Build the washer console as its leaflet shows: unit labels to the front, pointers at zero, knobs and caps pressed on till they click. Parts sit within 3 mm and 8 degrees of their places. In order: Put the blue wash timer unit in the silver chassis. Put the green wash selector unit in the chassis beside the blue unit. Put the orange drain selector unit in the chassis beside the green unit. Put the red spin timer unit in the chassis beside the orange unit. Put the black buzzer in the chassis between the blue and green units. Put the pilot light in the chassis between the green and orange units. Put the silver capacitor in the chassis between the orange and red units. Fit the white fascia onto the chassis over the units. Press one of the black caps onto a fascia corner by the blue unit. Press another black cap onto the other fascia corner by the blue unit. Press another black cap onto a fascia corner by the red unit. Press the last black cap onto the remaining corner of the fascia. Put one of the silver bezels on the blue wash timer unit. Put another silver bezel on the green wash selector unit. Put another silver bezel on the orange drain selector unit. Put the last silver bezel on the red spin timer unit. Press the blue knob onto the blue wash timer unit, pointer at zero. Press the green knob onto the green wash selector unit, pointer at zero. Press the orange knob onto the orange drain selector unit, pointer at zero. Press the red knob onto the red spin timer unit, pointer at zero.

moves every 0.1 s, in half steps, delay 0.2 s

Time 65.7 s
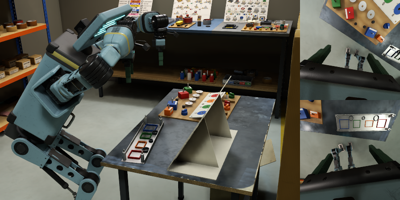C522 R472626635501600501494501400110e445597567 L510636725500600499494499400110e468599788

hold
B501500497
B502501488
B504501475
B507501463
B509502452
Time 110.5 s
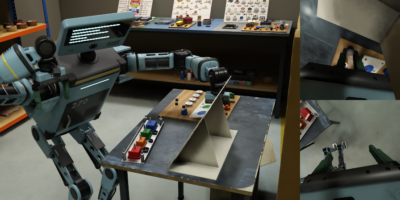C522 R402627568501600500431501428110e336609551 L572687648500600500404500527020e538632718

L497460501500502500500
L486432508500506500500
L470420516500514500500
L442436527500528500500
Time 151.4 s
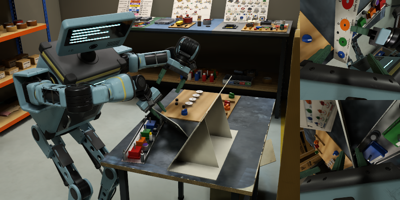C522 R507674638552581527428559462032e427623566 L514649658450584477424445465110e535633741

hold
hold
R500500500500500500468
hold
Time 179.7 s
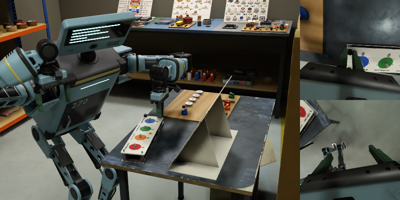C522 R402630570500600499431500428109e338612550 L504681646500600499457499410015e538636715

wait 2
L500512500
L500506500
L500502500
L500498500
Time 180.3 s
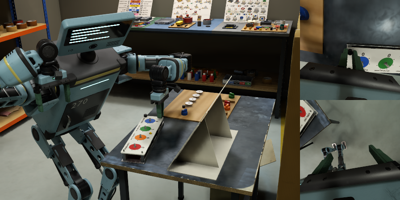C522 R402630570500600499431500428109e338612550 L504681646500600499457499410015e538636715

hold
hold
L500496500500500500510
hold
hold
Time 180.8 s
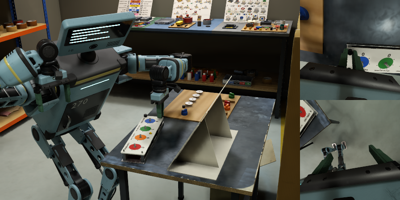C522 R402630570500600500431500428109e338612550 L504681646500600499457499410015e538636715

hold
L502494505500498500500
L506480511500496500500e502484518
L520472531500488500500
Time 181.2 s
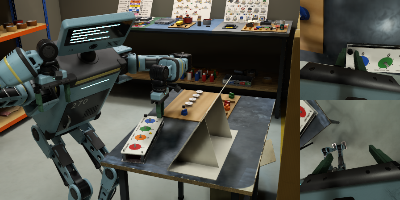C522 R402630570500600499431500428109e338612550 L504680647500600499457499410025e538636715

L539476560500476500500
L555486579500468500500
L559496587501464503500
L559504587502464501500
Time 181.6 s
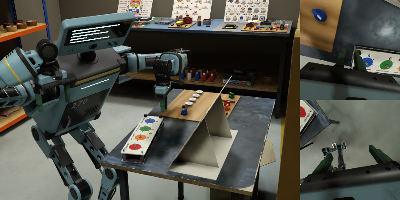C522 R402630570500600500431500428109e338612550 L510675656500600499469499405025e538633725

L557508586501466498500
L557510586501464498500
L559512587500464500500
L557516582500466500500
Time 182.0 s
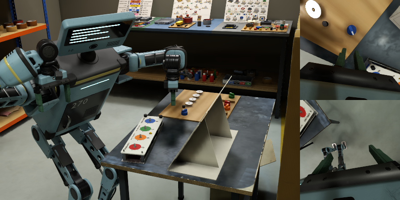C522 R402630570500600500431500428109e338612550 L523676675500600499496499400025e532634748

L551522575502470501500
L540522558503476499500
L525520535501486498500
L511514517500494500500
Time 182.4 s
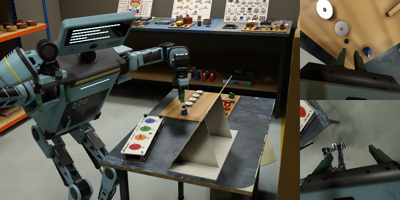C522 R402630570500600500431500428109e338612550 L535680692499600499520499402025e522633766

L504508506500498500500
hold
hold
hold
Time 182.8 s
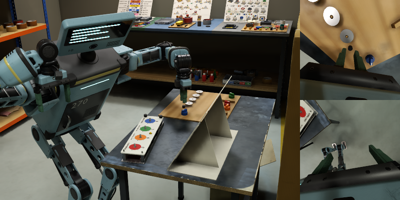C522 R402630570500600500431500428109e338612550 L537683695500600499525499403025e518633770

L502492529
L504486557
L504496563500498500500e456494547
L504508551e466502534
L505508527
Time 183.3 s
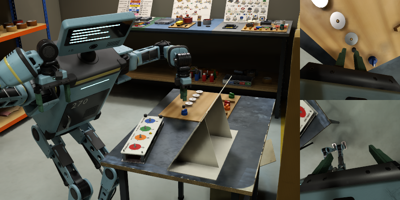C522 R403630570500600500431500427109e338612550 L538681701500600499525499403025e514632775

L501504509
hold
hold
B500499500
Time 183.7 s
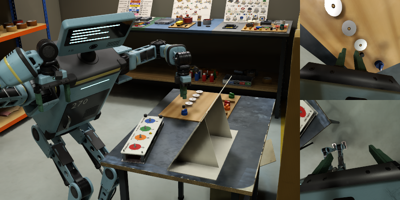C522 R402630570500600500431500428109e338612550 L538682708500600499525499403025e509632780

B504495500
B510487500
B516480499
B518477499
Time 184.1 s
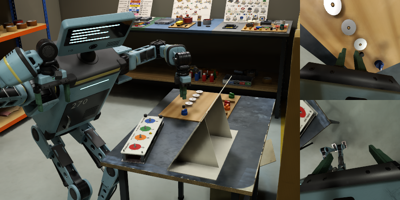C522 R402630569500600499431499428109e338612549 L538683707500600499525499403025e509632779

B515481499
B508489500
hold
hold
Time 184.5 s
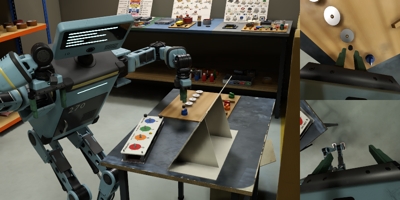C522 R401630556500600500431500428109e336612538 L537682694500600500525500403025e508632768

hold
hold
hold
hold
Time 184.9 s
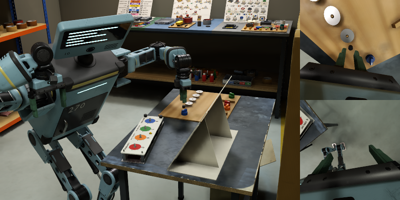C522 R401630557500600500431500428109e336612537 L537683695500600499525499403025e508632767

L500502500
L502518501
L503532499
L502534501
L500528500
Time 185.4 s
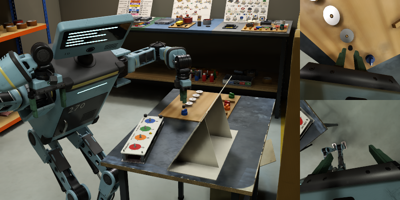C522 R401630557500600500431500428109e336612537 L537684695500600499525500403025e508632767

L500516500
hold
hold
L500500500500500500475
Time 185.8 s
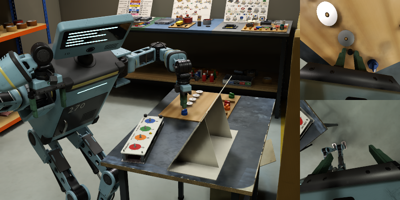C522 R401630557500600499431500428109e336612537 L537690695500600500525500403025e508632767

hold
hold
hold
L500498500
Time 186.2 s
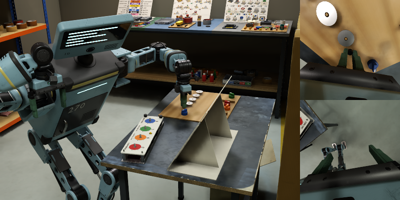C522 R401630557500600500431500428109e336612537 L537690695500600499525500403015e508632767

L498484495
L492468482
L480462452500502500500
L468464421500504500500
L463470407500504500500
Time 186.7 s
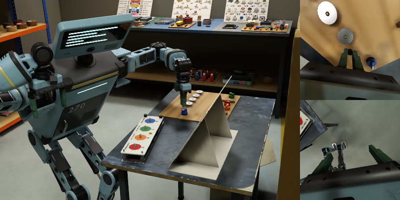C522 R401630557500600499431500428109e336612537 L536686693500600499525499403015e509632766

L460476403500504500500
L458482403500504500500
L456486402500504500500e557496400
L459488401498504499500
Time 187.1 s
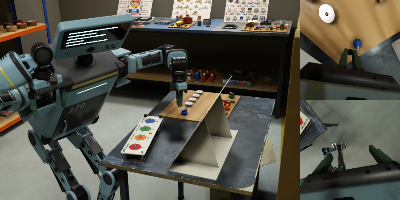C522 R401630557500600499431500428109e336612537 L529680675500600500523500403015e522633751

L459488401498504499500
L458492403499504502500
L456490402499504502500
L456492402498504499500e517492389
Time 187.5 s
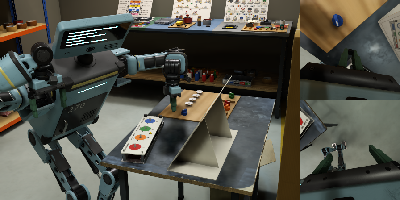C522 R401630557500600499431500428109e336612537 L519677653501600500520500402015e533633729

L458492403498504499500e507488387
L459494401500504500500e500492389
L459494401500504500500e491494389
L458496403498504499500e482492395
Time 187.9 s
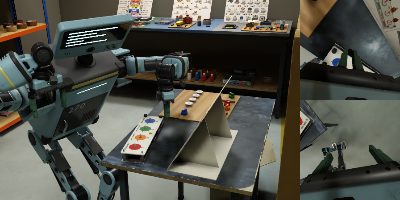C522 R401630557500600499431499428109e336612537 L510675632500600500517500401015e537632704

L458496403498504499500
L459496401
L459496401498504499500
L459496401498504499500
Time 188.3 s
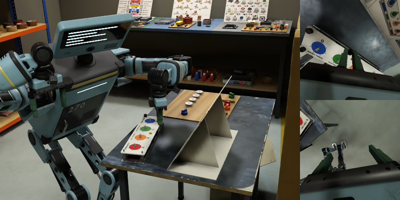C522 R401630557500600499431500428109e336611537 L501674611500600500514500401015e534630680

L459498401498504499500
L459498401498504499500
L458498403497504501500
L462500408498504499500
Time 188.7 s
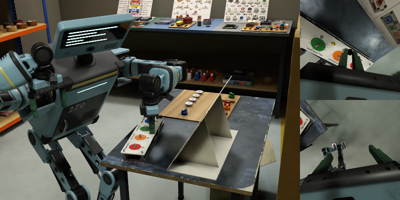C522 R401630557500600499431499428109e336611537 L492673589500600500511500401015e524630658

L469504420
L478508445498502499500
L490512470
hold
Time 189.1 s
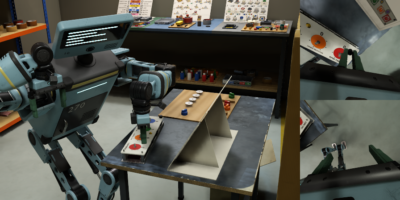C522 R401630557500600499431500428109e336611537 L483673569500600500509500400015e510628641

L501502498
hold
hold
L500502500
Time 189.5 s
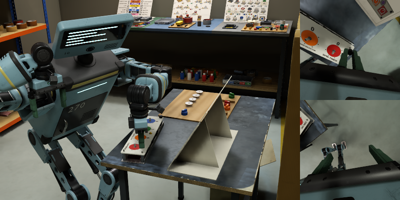C522 R401630557500600499431500428109e336611537 L482675565500600499508499400015e506629639

L500504500
L500506500501500503500
L500508500
L500510500500500500500
L500510500
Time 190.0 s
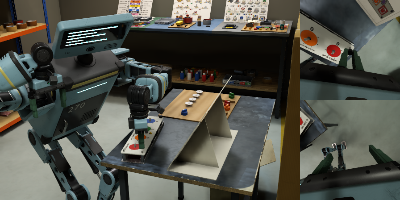C522 R401630557500600500431500428109e336612537 L482676565499600499508499400015e506630638

L500510500
L502510501
L502510501
L500510500
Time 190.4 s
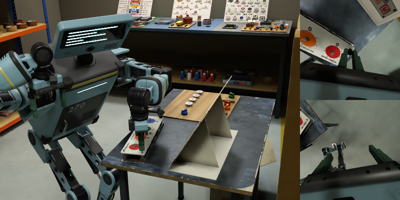C522 R401630557500600500431500428109e336612537 L482678565499600499508499400015e507631639

L498510499
L500510500
L500510500
L500510500
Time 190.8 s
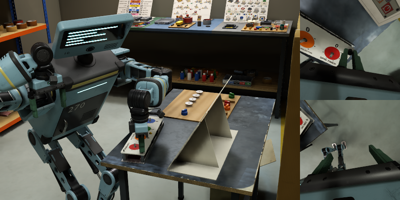C522 R401630557500600500431500428109e336612537 L482680565499600499508499400015e507632639

L500512500
L500516500
L500516500
hold
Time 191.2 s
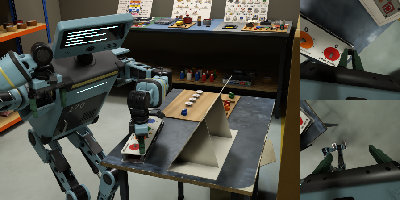C522 R401630557500600499431500428109e336611537 L482681565499600499508499400015e507632639

L500514500
L500510500
L500504500
L500500500
L500498500
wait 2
L500498500500500500510
hold
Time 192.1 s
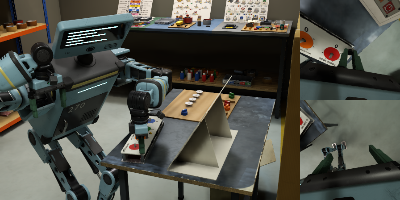C522 R401630557500600500431500428109e336612537 L482681565499600499508500400015e507632639

hold
hold
L503492503
L508478512500498500500
L520466531500492500500
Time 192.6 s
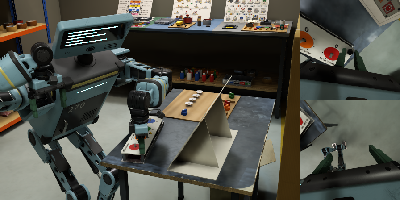C522 R401630557500600499431500428109e336612537 L482680565499600499508500400025e507632639

L538464557500486500500
L555470575500482500497
L560476583500480500500
L562482586502478501500
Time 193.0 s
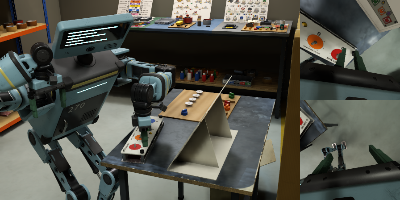C522 R401630557500600500431500428109e336612537 L486674572500600499514499401025e513629645

L562484584502478501500e554492583
L564488584502478501500e549492589
L565490583502478501500
L567490581502480501500
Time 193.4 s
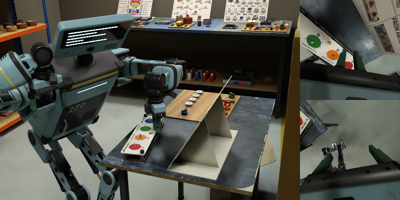C522 R401630557500600500431500428109e336612537 L500670590500600499529499404022e526628662

L567494581502480501500
L567496581500478500500
L568498580500478500500
L571498578502478501500
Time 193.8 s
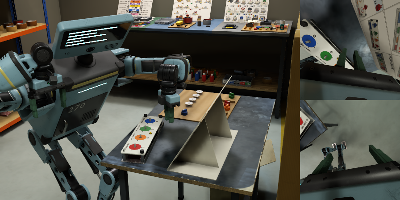C522 R401630557500600500431500428109e336612537 L514668608500600499544499410022e534628682

L571498578502478501500
L573500577500480500500e502498584
L574502575501480498500
L574504575503478499500
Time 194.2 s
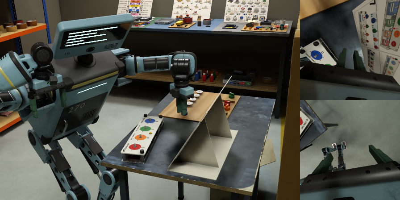C522 R401630557500600500431500428109e336612537 L529667625499600499559500419022e537629701

L575506573502478501500
L577508572500478500500
L577508572500478500500
L575510572500480500500
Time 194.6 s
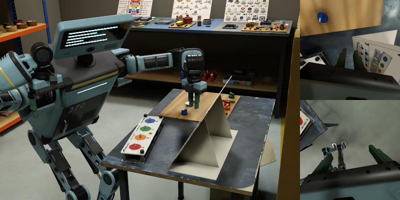C522 R401630557500600500431500428109e336612537 L545668642500600499571500429022e536630717

L578514570501480498500
L579518569501478498500e489502534
L578522566500478500500e493498525
L573530560500482500500
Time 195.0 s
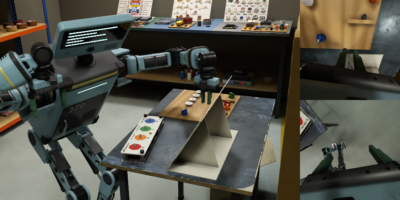C522 R401630557500600500431500428109e336612537 L562670658500600499581500441022e533632728

L565540553501484498500
L548540538501488498500
L526534521501494498500
L508522507
